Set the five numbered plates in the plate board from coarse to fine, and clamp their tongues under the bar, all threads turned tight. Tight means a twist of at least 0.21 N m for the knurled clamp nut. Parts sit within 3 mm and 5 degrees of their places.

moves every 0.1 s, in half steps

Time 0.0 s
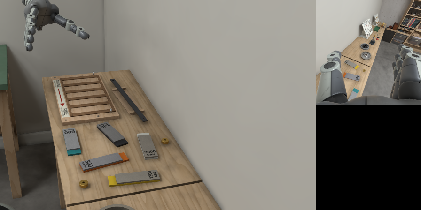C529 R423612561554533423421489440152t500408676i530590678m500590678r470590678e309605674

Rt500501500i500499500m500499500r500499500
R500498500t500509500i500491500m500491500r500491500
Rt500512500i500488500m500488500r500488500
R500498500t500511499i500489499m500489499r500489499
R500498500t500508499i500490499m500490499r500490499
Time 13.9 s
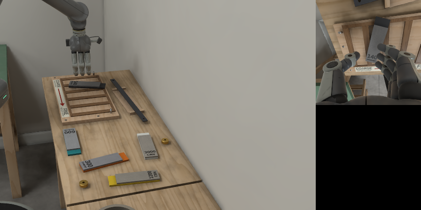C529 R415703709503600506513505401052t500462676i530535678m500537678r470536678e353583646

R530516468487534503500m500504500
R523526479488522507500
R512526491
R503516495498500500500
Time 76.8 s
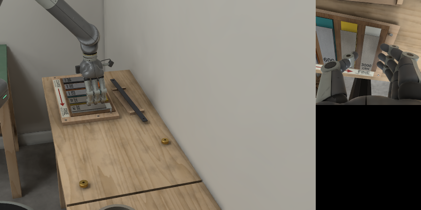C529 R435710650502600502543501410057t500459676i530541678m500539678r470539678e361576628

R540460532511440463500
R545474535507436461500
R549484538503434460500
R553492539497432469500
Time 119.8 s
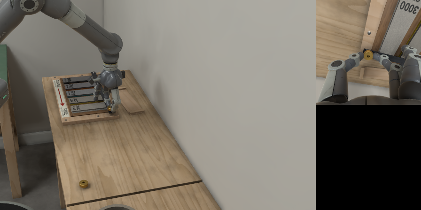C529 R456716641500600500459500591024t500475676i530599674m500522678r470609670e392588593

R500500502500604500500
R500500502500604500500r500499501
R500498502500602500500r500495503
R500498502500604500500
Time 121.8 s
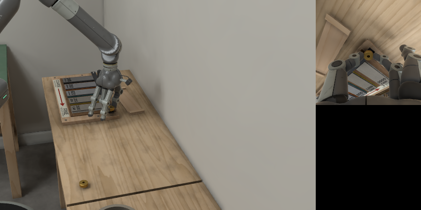C529 R455716641500600501440500420023t500476676i530595676m500522678r470600675e378587629

R500498500498610500500
R500500500500596500500
R500500500500574500500
R500498500500546500500
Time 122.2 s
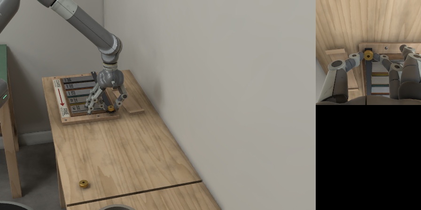C529 R455716641500600500402500480023t500475676i530595676m500522678r470600675e375590637

R500498500500518500500
hold
hold
Rt500506498m500490497
Rt500499500m500499500
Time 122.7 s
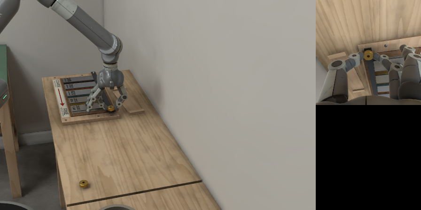C529 R455716641500600500401500488025t500475676i530595676m500523679r470600675e375590638

Rt500498500m500501500
Rt500497500m500502500
Rt500497500m500503500
Rt500497500m500503500
Ri500502499m500503500r500502499
Ri500515492m500502499r500513492
Ri500517491r500518488
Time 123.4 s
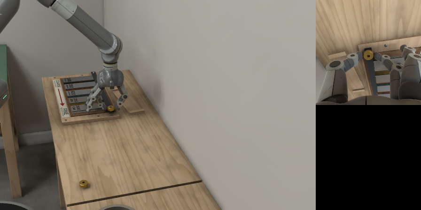C529 R455716642500600500401500488033t500471676i530596676m500527679r470601674e375590638

Ri500516490r500518487
R500500500500488500500i500515489r500513490
R500500500500466500500i500513490r500508493
R500498498500438500500i500509493r500505496
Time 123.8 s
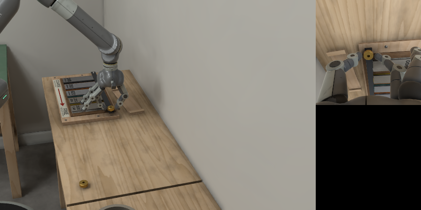C529 R455716642500600500402500481034t500470676i530617663m500528678r470621660e376589637

R500498498500410500500i500505496m500499500
R500500498500394500500
R500500500500392500500
R500498500500392500500i500501499
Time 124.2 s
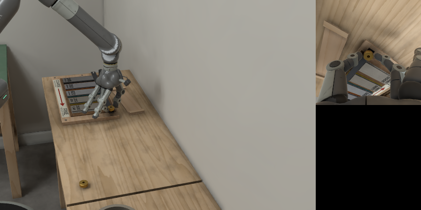C529 R456716641500600500447500415034t500470676i530624658m500527678r470624657e378587629

R500500500500392500500
R500500500500392500500
R500500500500392500500
R500498498502390500500
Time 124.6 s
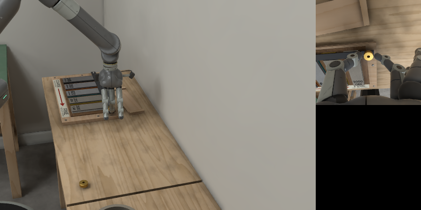C529 R456716641501600499529499404034t500470676i530624657m500527678r470624657e381585621

R500500498502392500500
R500500500500392500500
R500500502500392500500
R500500500500392500500
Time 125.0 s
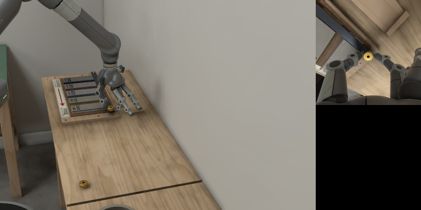C529 R456716641501600500586499450034t500470676i530624657m500527678r470624657e384585614

R500500498500392502500e517502463
R500500500500392502500
R500500500500392500500
R500500500500392500500
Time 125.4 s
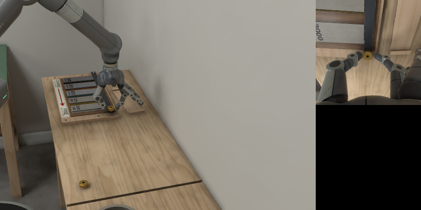C529 R456716641500600500595500532034t500470676i530624657m500527678r470624657e387585606

R500500500500392500500
R500500500500392500500
R498500500500394500500
R498500500500398500500
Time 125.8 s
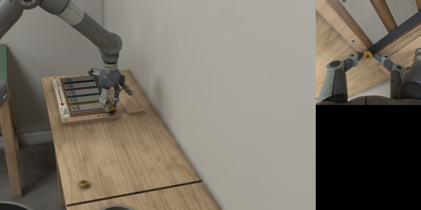C529 R456716642500600500529500596034t500470676i530624657m500527678r470624657e390587599

R500500500500398500500
R500500500500396500500
R500500500498396500500
R500500500498398500500
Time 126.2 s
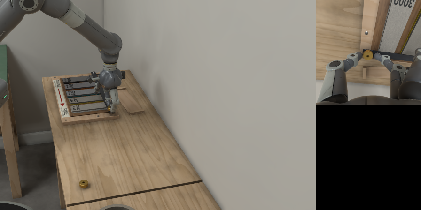C529 R456716641501600500451500587034t500470676i530624657m500527678r470624657e392588593

R500500500500398500500
R500500498500396500500r500500499
R500500498500396500500
R500500500500400502500r500501499
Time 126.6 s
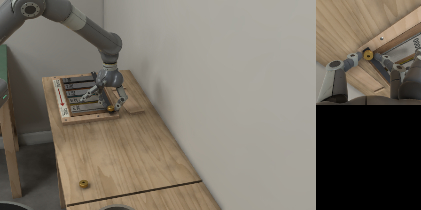C529 R456716641501600500403501524034t500470676i530624657m500527678r470623658e395591587

R500500500500418500500
R500500500500442500500
R498500500500470500500
hold
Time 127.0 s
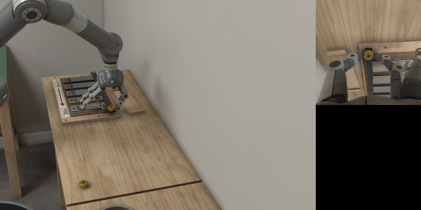C529 R456716641500600500403500478034t500470676i530624657m500527678r470625656e396593583

R500500500500500500500
hold
Rt500505500m500496500
Rt500506500m500495500
hold
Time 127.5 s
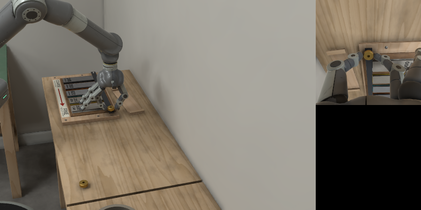C529 R456716641500600500403500478030t500472676i530624657m500526678r470625657e396593583

Rt500506500m500501500
Rt500504498i500499501m500494498r500498502
Rt500508497i500494505m500487496r500493506
R498500500500504500500t500511495i500493506m500480493r500493506
R498500500500524500500i500492506m500482494r500492506
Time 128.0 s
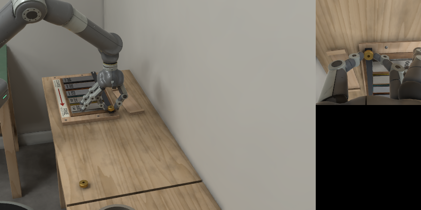C529 R456716641500600500402500479024t500475676i530620660m500523678r470620661e396593583

R500498500500548500500t500512496i500492506m500482494r500492506
R500498500500574500500i500492506r500492506
R500498500500594500500i500492505r500492505
R500498500500602500500i500492505r500492505
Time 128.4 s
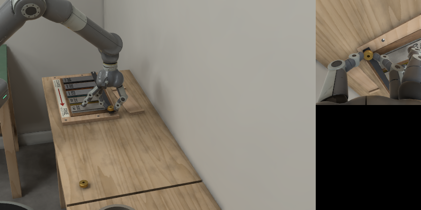C529 R456716641500600500403500523024t500475676i530612667m500523678r470612667e395591588

R500498500500604500500i500492505r500492505
R500498500500604500500i500492505r500492505
R500498500500604500500i500492505r500492505
R500498502500604500500i500492504r500494503
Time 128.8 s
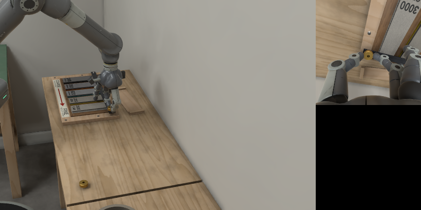C529 R456716641500600500459500591024t500475676i530601673m500522678r470601674e392588594

R500500502500604500500
R500498502500604500500e491494522
R500498502500604500500i500497501r500498501
R500500502500604500500
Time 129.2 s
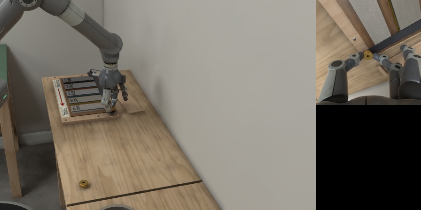C529 R456716641500600500538500592024t500475676i530596676m500522678r470597675e390587599

R500500502500606498500
R501498502500608498500
R501498502500608500500
R501500502500608500500
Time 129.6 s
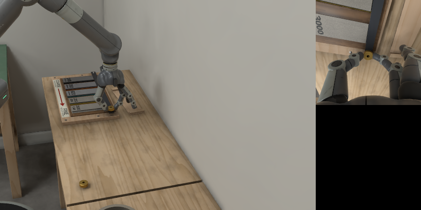C529 R456716641500600500594500533024t500475676i530594676m500522678r470596676e387585607

R502500500500608500500
R502498500500608500500
R502498500500610498500
R502500500500610498500
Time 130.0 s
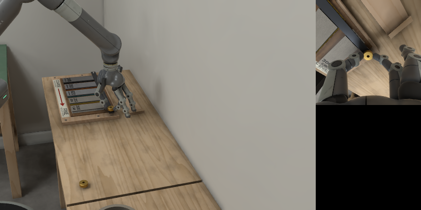C529 R456716641500600500592500461024t500475676i530594676m500522678r470596676e384585614

R501500502500608500500
R502500500500608500500
R502500500500608498500
R500500500500610498500
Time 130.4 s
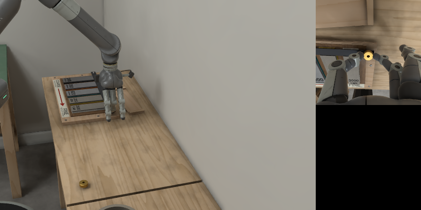C529 R455716641500600500521500402024t500475676i530594676m500522678r470596676e381585621

R502500500500610500500
R502500500500608500500
R502498500500608500500
R500500500500608500500
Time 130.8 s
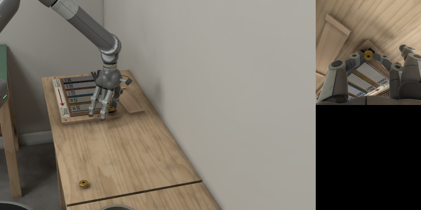C529 R455716641500600500440500420024t500476676i530594676m500523678r470596676e378587629

R500500500500608500500
R500498500500598500500
R500500500500574500500
R500500500498546500500e495506513
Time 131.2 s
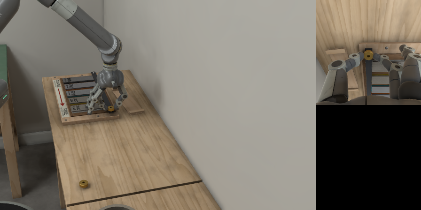C529 R456717641500600500403500475024t500476676i530594676m500523678r470596676e375589637

hold
R500498500500502500500
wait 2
Rt500506498m500491497
Rt500501500m500499500
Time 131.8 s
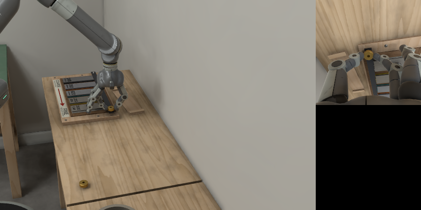C529 R456717641500600500401500488024t500476676i530594676m500523678r470596676e375590637

Rt500498500m500501500
Rt500497500m500502500
Rt500496500m500503500
Rt500494500i500509496m500505500r500508496
Rt500496500i500519490r500517490
Ri500520489r500517490
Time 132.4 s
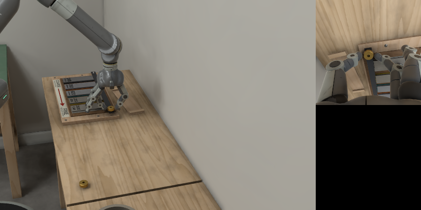C529 R456716642500600500401500488036t500469676i530602673m500529678r470603673e375589637

Ri500517488r500516489
Ri500513490r500514490
R500490498i500509492r500510492
R499474496i500506495r500507494
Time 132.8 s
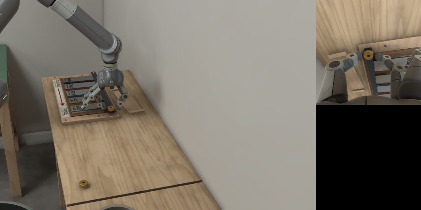C529 R455716642500600500401500488038t500469676i530620661m500530679r470620661e375589637

R497454485501490496500
R495438470502474490500
R491436449502458482500i500501499e450442449
R489448425501446471500e434440448
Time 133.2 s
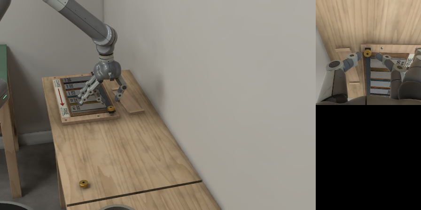C529 R455703635508600502405509470038t500469676i530624657m500530679r470624657e367580629

R487462413498442463500e432442431
R486474409491440459500
R488484411484440461500
R490494428479450468500
